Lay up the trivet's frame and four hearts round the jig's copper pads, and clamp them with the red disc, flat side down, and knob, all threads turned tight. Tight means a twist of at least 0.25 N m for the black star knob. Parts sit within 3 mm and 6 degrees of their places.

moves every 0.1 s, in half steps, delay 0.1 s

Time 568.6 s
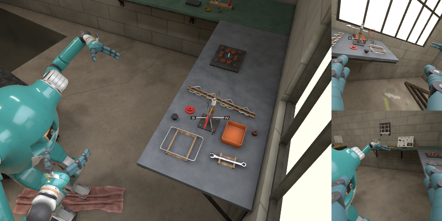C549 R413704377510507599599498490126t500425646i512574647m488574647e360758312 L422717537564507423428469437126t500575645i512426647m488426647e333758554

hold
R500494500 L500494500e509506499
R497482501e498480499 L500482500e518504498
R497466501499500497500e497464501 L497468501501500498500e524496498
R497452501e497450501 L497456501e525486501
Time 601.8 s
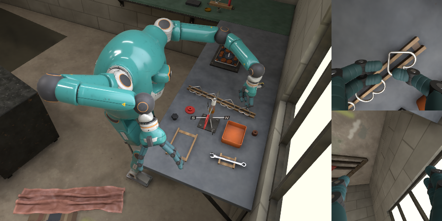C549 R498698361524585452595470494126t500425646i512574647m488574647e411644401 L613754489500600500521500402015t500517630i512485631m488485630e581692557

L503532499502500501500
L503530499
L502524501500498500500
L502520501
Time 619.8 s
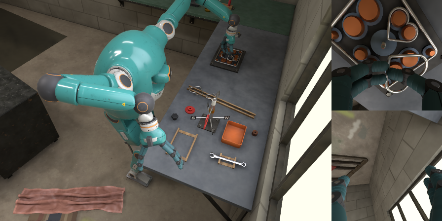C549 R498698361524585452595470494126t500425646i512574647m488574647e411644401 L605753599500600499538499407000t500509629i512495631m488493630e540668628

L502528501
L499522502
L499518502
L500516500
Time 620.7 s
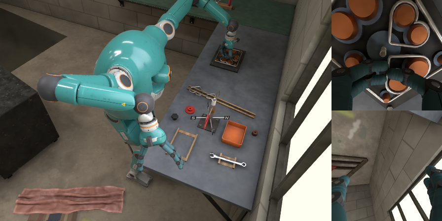C549 R498698361524585452595470494126t500425646i512574647m488574647e411644401 L605761600500600499538499407000t500509629i512494631m488493630e543671628

L500500500t500493495i500507496m500504498
Lt500499500i500501500m500501500
L500498500t500502500i500499500m500498500
Lt500503500i500497500m500497500
Lt500504500i500496500m500495500
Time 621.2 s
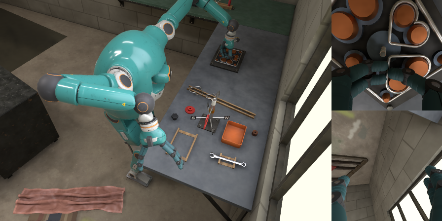C549 R498698361524585452595470494126t500425646i512574647m488574647e411644401 L605760600500600499538499407001t500511629i512494631m488492630e543671628

L500500500t500506500i500491500m500493500
Lt500504500
hold
Lm500498501
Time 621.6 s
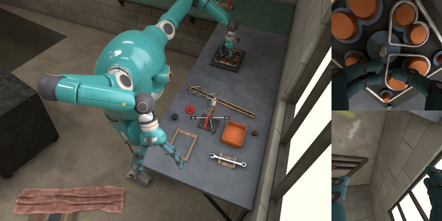C549 R498698361524585452595470494126t500425646i512574647m488574647e411644401 L605760600500600499538499407013t500516630i512486631m488486630e543671628

L500498500m500498501
L500478500
L501456498i500500499
L497432490497502497500
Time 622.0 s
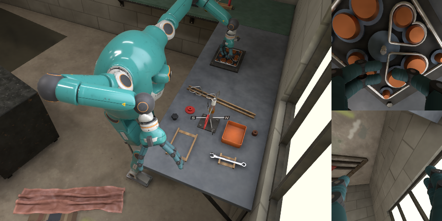C549 R498698361524585452595470494126t500425646i512574647m488574647e411644401 L605756600500600499538499407015t500516630i512485631m488484631e541669628

L497418475496506494500
L491428439493510491500m500501500
L487450403490514488500
L485464387490514486500
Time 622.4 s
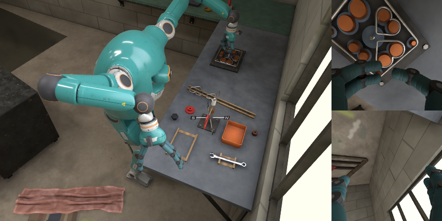C549 R498698361524585452595470494126t500425646i512574647m488574647e411644401 L603741587507600494531492405014t500516630i512485630m488485631e537664629

L484468383490514486500
L484470383490514486500
L485470381491514484500
L484472383491514484500e540516479
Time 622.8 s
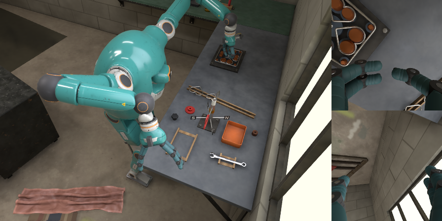C549 R498698361524585452595470494126t500425646i512574647m488574647e411644401 L600734562517598486519483403014t500516630i512485630m488485630e543667627

L484472383491514484500
L485468381491514484500
L485470381491514484500
L484470383492514482500
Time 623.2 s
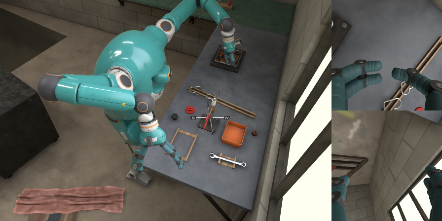C549 R498697361524585452595470494126t500425646i512574647m488574647e411644401 L597728539526594479508477403014t500516630i512485630m488485630e551670622

L484470383494514483500
L484470383494512483500
L484472383494512483500e563512413
L486472390494512483500e553504411
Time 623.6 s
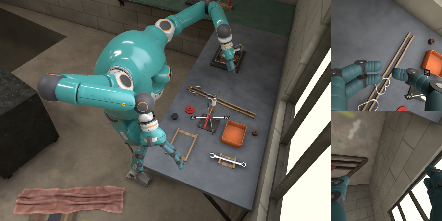C549 R498698361524585452595470494126t500425646i512574647m488574647e411644401 L594722514536589472495472404014t500516630i512485630m488485630e566675607

L487474399496512483500
L489480417497510486500
L492484437497506490500
L494492466498504495500
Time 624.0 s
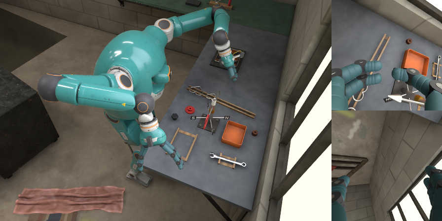C549 R498698361524585452595470494126t500425646i512574647m488574647e411644401 L591716492543584466484470406014t500516630i512485630m488485630e577676585

hold
L500500500
hold
B499500500
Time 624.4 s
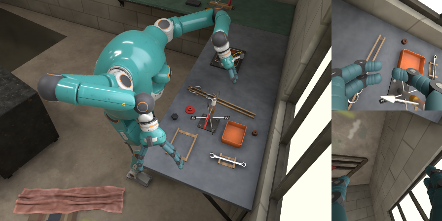C549 R498698361524585452595470494126t500425646i512574647m488574647e411644401 L591716491544583466483470406014t500516630i512485630m488485630e578677584

B492504500
B479511500
B466518501
B456523501
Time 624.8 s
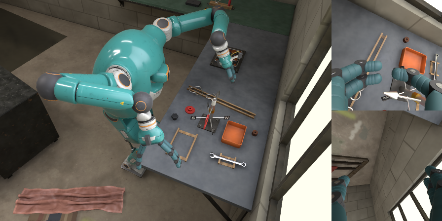C549 R494698367524585453595470494126t500425646i512574647m488574647e406644408 L586716497543583466483470406014t500516630i512485630m488485630e572677591

B453525501
B456524500
B464519500
B477512500
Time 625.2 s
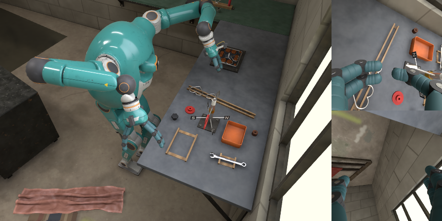C549 R479697385524584452595470495126t500425646i512574647m488574647e392644425 L572716515544583465483470406014t500516630i512485630m488485630e559677608

hold
hold
hold
hold
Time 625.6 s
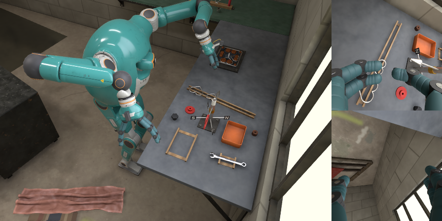C549 R479698386524585453595470494126t500425646i512574647m488574647e391644426 L571716516544583466483470406014t500516630i512485630m488485630e557677610

hold
hold
hold
hold
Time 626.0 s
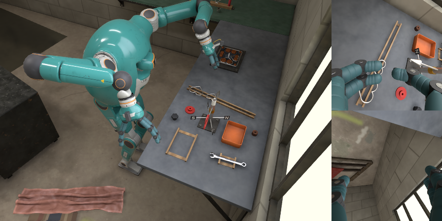C549 R478697386524585452595470495126t500425646i512574647m488574647e391644426 L571716517544583466483470406014t500516630i512485630m488485630e557677610

hold
hold
L500518500503496508500
L501542498508492518500
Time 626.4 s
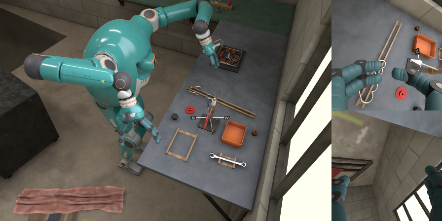C549 R478697386524585452595470495126t500425646i512574647m488574647e391644427 L571717517542584467485470406014t500516630i512485630m488485630e557677609

L503564497512488526500
L503578497516484532500
L503592497518480537500
L504600495522478538500
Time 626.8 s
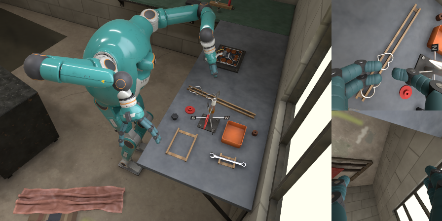C549 R478698386524585453595470495126t500425646i512574647m488574647e391644427 L571734516524595481502480402014t500516630i512485630m488485630e560684602

L504594495521480536500
L503580497519482529500
L503562499516486521500
L501544498511490515500
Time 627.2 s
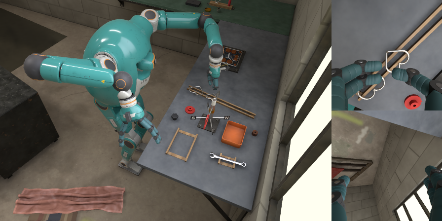C549 R479698386524585453595470495126t500425646i512574647m488574647e391644427 L571752516504600497518496402014t500516630i512485630m488485630e561693592

L500522500507494509500
L500508500
hold
hold
